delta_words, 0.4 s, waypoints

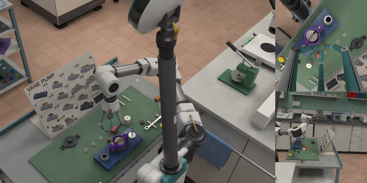R -69 1253 958, 3 100 -8, -87 6 48, 20, tips 0 -16 199, 15 8 200, -15 8 199. Camera 1375, 3 72 70, 100 -5 0

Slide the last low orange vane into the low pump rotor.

R left 17 down 87 away 11 tipaway 1 ccw 16 tipright 1 close 1t500501500i500500500m500500500
